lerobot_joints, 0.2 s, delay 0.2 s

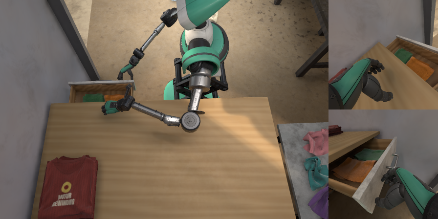R joints 35 30 -62 90 25 -29 71, 500 35 710, -2 64 -77, 100 4 0, 51, tips 15 14 125, 21 80 125, 4 80 125, -13 80 122, -28 82 110. L joints 46 76 -43 107 71 -50 20, 535 330 906, 4 -9 -100, -98 18 -6, 72, tips 15 -3 124, 21 -91 125, 4 -91 125, -12 -91 122, -28 -92 108. Torso joints 238. Base. Camera 263 896 2176, -2 -40 -92, -100 4 0
{"right_j1.pos": 35.5, "right_j2.pos": 29.5, "right_j3.pos": -61.9, "right_j4.pos": 90.0, "right_j5.pos": 24.9, "right_j6.pos": -29.1, "right_j7.pos": 71.5, "right_grip.pos": 53, "right_thumb_x.pos": 15.0, "right_thumb_y.pos": 13.8, "right_thumb_z.pos": 124.5, "right_index_x.pos": 21.4, "right_index_y.pos": 79.9, "right_index_z.pos": 125.3, "right_middle_x.pos": 3.8, "right_middle_y.pos": 80.1, "right_middle_z.pos": 125.4, "right_ring_x.pos": -13.0, "right_ring_y.pos": 80.1, "right_ring_z.pos": 121.7, "right_little_x.pos": -27.6, "right_little_y.pos": 82.1, "right_little_z.pos": 109.6, "left_j1.pos": 46.1, "left_j2.pos": 76.4, "left_j3.pos": -43.0, "left_j4.pos": 107.1, "left_j5.pos": 70.5, "left_j6.pos": -50.0, "left_j7.pos": 20.2, "left_grip.pos": 75, "left_thumb_x.pos": 14.5, "left_thumb_y.pos": -3.2, "left_thumb_z.pos": 124.5, "left_index_x.pos": 21.4, "left_index_y.pos": -90.7, "left_index_z.pos": 125.4, "left_middle_x.pos": 4.0, "left_middle_y.pos": -90.5, "left_middle_z.pos": 125.2, "left_ring_x.pos": -12.4, "left_ring_y.pos": -91.0, "left_ring_z.pos": 121.7, "left_little_x.pos": -27.6, "left_little_y.pos": -91.5, "left_little_z.pos": 108.4, "t1.pos": 237.7, "forward.pos": 0.0, "left.pos": 0.0, "turn_left.pos": 0.0}

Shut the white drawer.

{"right_j1.pos": 35.4, "right_j2.pos": 21.8, "right_j3.pos": -61.4, "right_j4.pos": 86.3, "right_j5.pos": 20.4, "right_j6.pos": -31.4, "right_j7.pos": 72.3, "right_grip.pos": 55, "right_thumb_x.pos": 15.4, "right_thumb_y.pos": 14.2, "right_thumb_z.pos": 124.5, "right_index_x.pos": 23.7, "right_index_y.pos": 83.4, "right_index_z.pos": 126.1, "right_middle_x.pos": 3.8, "right_middle_y.pos": 80.2, "right_middle_z.pos": 125.4, "right_ring_x.pos": -13.0, "right_ring_y.pos": 80.2, "right_ring_z.pos": 121.7, "right_little_x.pos": -27.6, "right_little_y.pos": 81.4, "right_little_z.pos": 109.6, "left_j1.pos": 46.1, "left_j2.pos": 76.5, "left_j3.pos": -43.0, "left_j4.pos": 107.0, "left_j5.pos": 70.7, "left_j6.pos": -49.9, "left_j7.pos": 20.1, "left_grip.pos": 76, "left_thumb_x.pos": 14.6, "left_thumb_y.pos": -3.6, "left_thumb_z.pos": 124.5, "left_index_x.pos": 21.4, "left_index_y.pos": -90.4, "left_index_z.pos": 125.4, "left_middle_x.pos": 4.1, "left_middle_y.pos": -90.1, "left_middle_z.pos": 125.2, "left_ring_x.pos": -12.4, "left_ring_y.pos": -91.2, "left_ring_z.pos": 121.7, "left_little_x.pos": -27.8, "left_little_y.pos": -92.9, "left_little_z.pos": 108.3, "t1.pos": 237.7, "forward.pos": 0.0, "left.pos": 0.0, "turn_left.pos": 0.0}
